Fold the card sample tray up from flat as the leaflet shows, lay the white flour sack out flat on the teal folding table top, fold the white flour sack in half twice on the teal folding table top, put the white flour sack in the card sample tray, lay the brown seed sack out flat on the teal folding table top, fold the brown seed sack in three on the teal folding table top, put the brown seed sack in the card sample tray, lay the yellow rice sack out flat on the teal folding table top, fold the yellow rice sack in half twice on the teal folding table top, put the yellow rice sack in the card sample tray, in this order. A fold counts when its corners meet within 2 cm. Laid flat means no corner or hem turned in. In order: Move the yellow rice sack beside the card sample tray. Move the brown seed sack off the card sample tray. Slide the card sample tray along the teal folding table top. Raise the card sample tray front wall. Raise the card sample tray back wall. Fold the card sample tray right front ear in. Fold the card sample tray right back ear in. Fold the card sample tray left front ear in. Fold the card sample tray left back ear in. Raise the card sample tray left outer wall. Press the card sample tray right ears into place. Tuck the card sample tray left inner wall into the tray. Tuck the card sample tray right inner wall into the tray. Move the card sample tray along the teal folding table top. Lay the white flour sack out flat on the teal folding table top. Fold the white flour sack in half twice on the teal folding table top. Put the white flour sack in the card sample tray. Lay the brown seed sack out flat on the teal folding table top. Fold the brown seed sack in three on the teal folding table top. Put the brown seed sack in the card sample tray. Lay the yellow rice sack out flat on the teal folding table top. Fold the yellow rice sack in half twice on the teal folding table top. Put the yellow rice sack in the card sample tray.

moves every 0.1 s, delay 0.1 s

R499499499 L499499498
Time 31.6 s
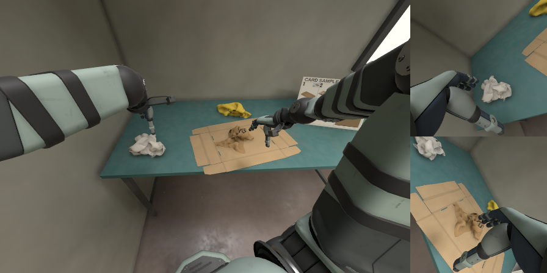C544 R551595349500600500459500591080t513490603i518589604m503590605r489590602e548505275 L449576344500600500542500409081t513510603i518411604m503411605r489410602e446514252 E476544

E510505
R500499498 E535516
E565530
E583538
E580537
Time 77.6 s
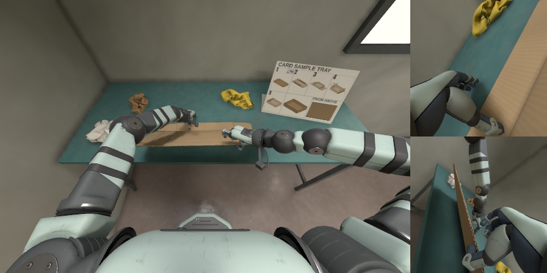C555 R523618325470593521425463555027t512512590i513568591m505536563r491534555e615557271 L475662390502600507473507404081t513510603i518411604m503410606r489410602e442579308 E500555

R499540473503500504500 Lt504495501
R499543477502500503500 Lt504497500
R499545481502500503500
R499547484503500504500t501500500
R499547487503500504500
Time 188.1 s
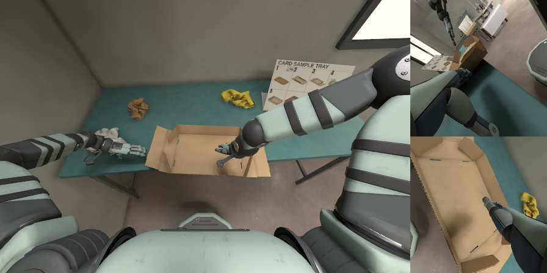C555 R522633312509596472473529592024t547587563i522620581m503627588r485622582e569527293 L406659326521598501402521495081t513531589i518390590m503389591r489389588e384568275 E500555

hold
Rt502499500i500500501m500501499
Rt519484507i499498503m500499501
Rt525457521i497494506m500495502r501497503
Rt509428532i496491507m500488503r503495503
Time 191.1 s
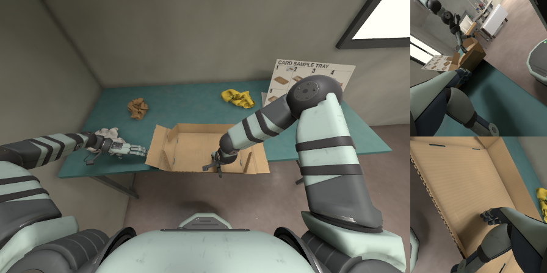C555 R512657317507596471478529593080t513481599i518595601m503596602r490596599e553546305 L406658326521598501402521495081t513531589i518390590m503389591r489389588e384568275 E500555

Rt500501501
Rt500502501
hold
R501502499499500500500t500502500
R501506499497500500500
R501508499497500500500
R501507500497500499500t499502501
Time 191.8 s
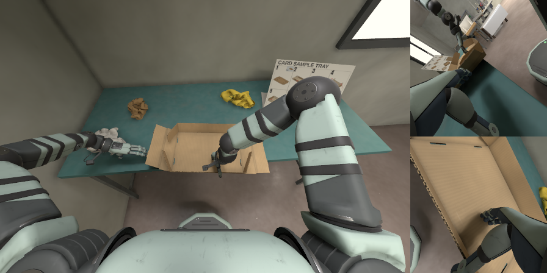C555 R512658317507595469478532592080t513483599i518595601m503595602r490596599e553547306 L406658326521598501402521495081t513531589i518390590m503389591r489389588e384568275 E500555

R501508499
hold
hold
R502507499497500500500t500502501i500499501m501502501r500498501
R501507500496500500500t500501501i500495503m501499503r500495503
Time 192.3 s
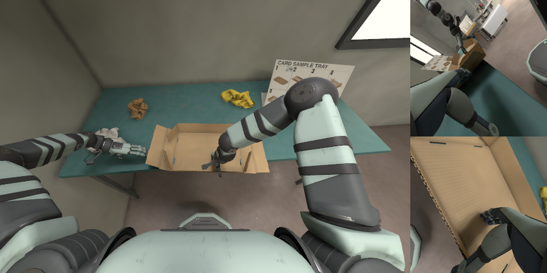C555 R511658318508595469478532592080t512481599i518595601m503594601r490596599e552548307 L406658326521598501402521495081t513531589i518390590m503389591r489389588e384569276 E500555

R501507501496500499500i500494503
R501507501496500499500i500494503m500499503r500495502
R501508500496500499500m500499502
R501508500495500499500m500499502
R501508500m500500502
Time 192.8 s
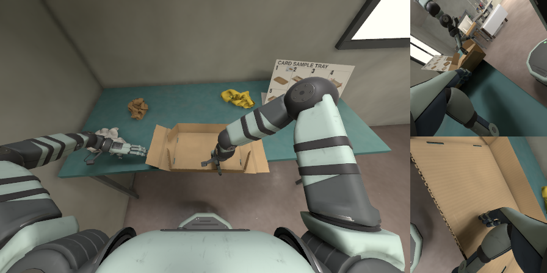C555 R511658320508594466479535591080t511480598i518588605m503588603r490590602e552548307 L406658326521598501402521495081t513531589i518390590m503389591r489389588e384569276 E500555

R501508499496500500500t502511504i500497501m500495502r499496500
R501508498496500500500r499493500
hold
R502508496t501506502
hold
L502499500
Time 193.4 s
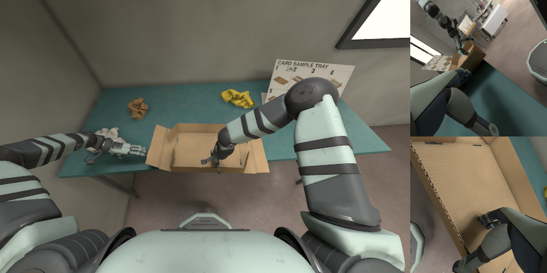C555 R511658321508593464478536591080t513487602i517585606m503585604r489583602e552548307 L406658326521598501402521495081t513531589i518390590m503389591r489389588e384568276 E500555

L509497500500503499500
L518495499500506498500
L523491499
L523489499
L523487499e498491496
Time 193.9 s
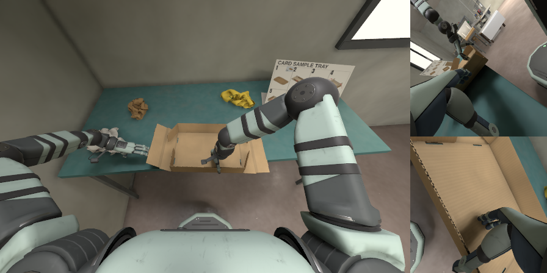C555 R511658321508593464478537590080t513488602i517586605m503586604r489583602e552548307 L413655326523597500403523501081t513531589i518390590m503389591r489389588e385566277 E500555

L523485499
L524486499
L526489499m501500500
L526492500
L525495500500500501500
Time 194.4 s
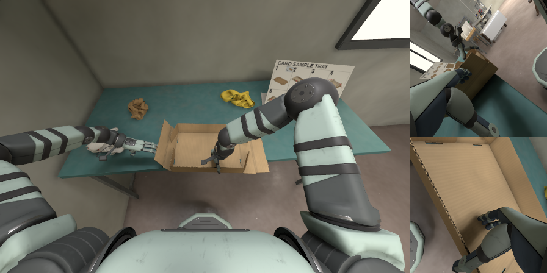C555 R511658321508593464478537590080t513488602i517586605m503586604r489583602e552548307 L426649326522597500403522500081t513531589i518390590m503390591r489389588e385562276 E500555

L525497500m500500499
L523499499500500501500
L515500499
hold
hold
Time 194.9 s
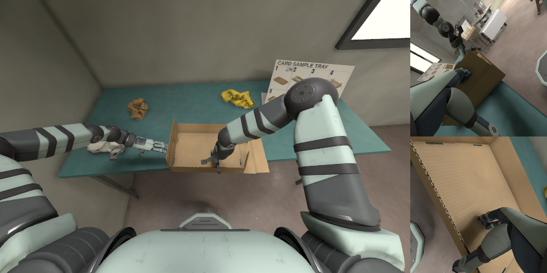C555 R511658321508593464478537590080t513488602i517586605m503586604r489583602e552548307 L436648326521598500402521500081t513531589i517390590m504390591r489389588e386560278 E500555

hold
L506497500500500502500t500497503i500504503m500503503r500503503
L511494499500500503500t500494506i500508506m500506506r500507506
L514492498500500503500t500490508i500510508m500509508r500509508
L514492498500500504500t500490507i500511508m500510508r500510508
L514493498500501504500i501511507m500510507r500510507
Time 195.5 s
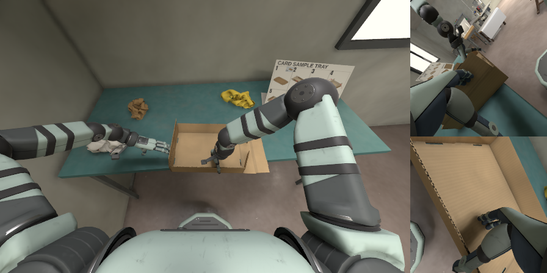C555 R511658321508593464478537590080t513488602i517586605m503586604r489583602e552548307 L439646326518598500402518500081t512526594i517398596m503397596r489396593e387558278 E500555

L515494498500501503500t500495503i501511506m500510506r500511506
L516497498500501501500t500495503i501510505m500510504r501510504
L516499498500501498500t500494503i501509502m501509502r501510502
L517501498499501497500t500493503i501508500m501508500r500510500
L518501498499500497500t500492503i501506499m500508500r500510500
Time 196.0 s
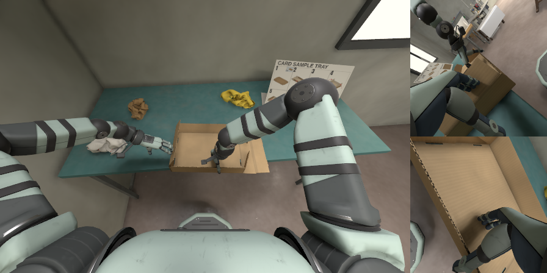C555 R511658321508593464478537590080t513488602i517586605m503586604r489583602e552548307 L446643325517599501401517500081t513515601i517419607m503416605r489414603e389555280 E500555

L518502499499500497500t500491502m500508500r500510500
L517502499500501496500t500491502r500505500
L514503499500501495500t500492500i500498499m500502500r500504500
L511505499500500495500t500491500i500497500r500503500
L510506499500500495500t500490500
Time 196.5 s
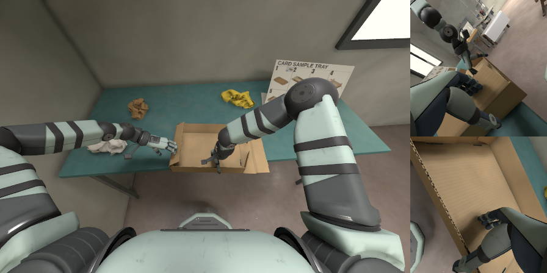C555 R511658321508593464478537590080t513488602i517586605m503586604r489583602e553548307 L454643325524597500403524501058t513502605i517433605m503430605r489426602e390558282 E500555

L510506500500500495500t500491501i500500501m500501500
L509507500500500495500t500496500i500494500m500498501
L508508500500500495500i500492500
L508509502500500496500i500489500
L508509504500500497500i501491500m500498500
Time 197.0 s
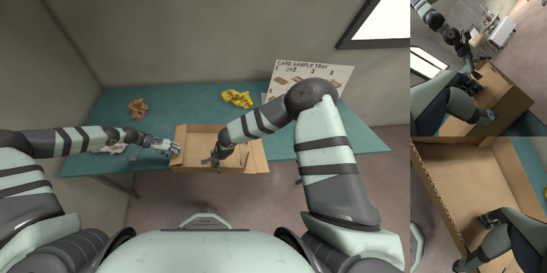C555 R511658321508593464478537590080t513488602i517586605m503586604r489583602e552548307 L458646325534594500406534501047t513492605i517434605m503431605r490429602e390563283 E500555

L507509505i500497500
L506509505499500499500i500502500m500496501
L504507504
Lt500498500m499497501
Lt500495500i500502500m499501500r500503500
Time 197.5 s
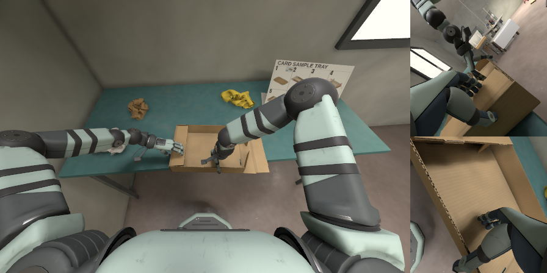C555 R511658321508593464478537590080t513488602i517586605m503586604r489583602e552548307 L461649327538593499407538501054t513495604i518428605m504429605r490429602e392568286 E500555

Lt500490500i500503500m499503500r500505500
R502506497 L502502500i500503500m500503500
R502495497t500502500i500502499m500500501r500502500
R502482498t500499500i500505498m500505500r500508499
R501472503500500500500t500495498i500508496m500509498r500511498e507482492 L501502499i500503500m500504500r500502500
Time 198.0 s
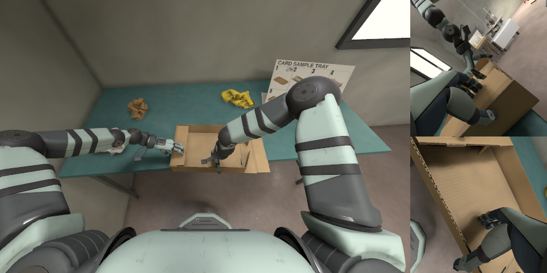C555 R511656320508592463479538590080t513490602i517586605m503585605r489584602e553547306 L461649327538593499407538501050t513491605i518430605m504428605r490434602e392567285 E500555

R501470508504501500500m500508498 Lt499493500m500505500
R500475520510502502500 Lt499496500r500502500
R500480533515502503500 Lt500497500i500501500
R501483540517503503500 Lt500499500m500503500
R501485541518503503500
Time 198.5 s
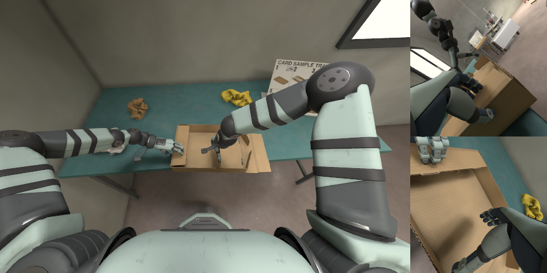C555 R511642331505597478480522595080t513485601i518593602m503594603r489594600e556538302 L461649327538593500407538501045t513489605i517432605m503430605r490436602e391567285 E500555

R500487540519503504500 Lt500500499i500499500
R500492539519502504500 Lm500502500
R500502539519501504500 Lt500499500i500500501m500503500r500501500
R499511539519500504500
R500518536519500503500 Li500501500
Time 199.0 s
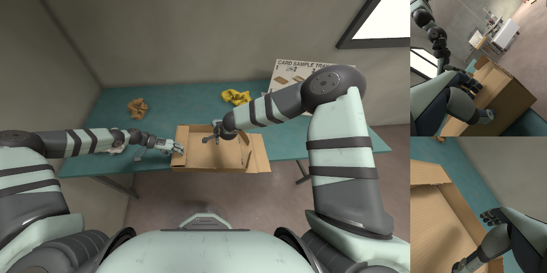C555 R510639355498599513484487598080t513485601i518593601m503594603r489594600e555540303 L461649327538593500407538501046t512489604i518431606m503430605r490436603e391567285 E500555

R500521531517500503500
R500522518510500502500
R500523506
R500522500
R501523499
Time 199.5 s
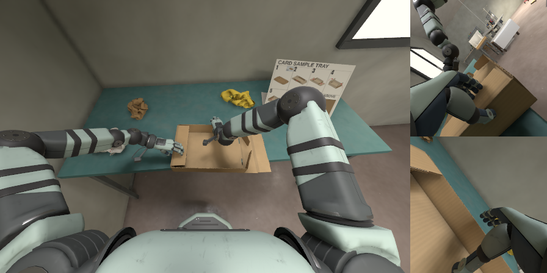C555 R510651367495595532484468593080t513485601i518593601m503594603r489594600e552554308 L461649326538593500407538501046t512489605i518431606m503430605r490437603e391567285 E500555

R501523498
R501521499e498520503
R501514498e499514502 Lt500499500
Ri500499500m500499500e499508501
R501509497500500500500t500505502i500497501m500498500r500496502
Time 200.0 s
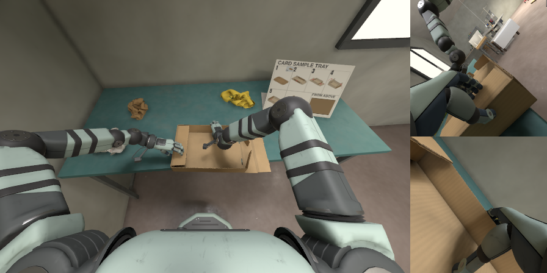C555 R510659368495595532485468593080t512485600i517595601m503594603r489594600e550562310 L461649327538593500407538501046t512489605i518432605m503430605r490437603e391567285 E500555

Rt501510503i500494502m500496501
Rt501519504i500490503m500494501
R502508496502500500500t502534504i500483505m500490502
R502508495504500500500t503546501i500476505m500488501
R503508496505500500500t503543499 L500502500500500500500
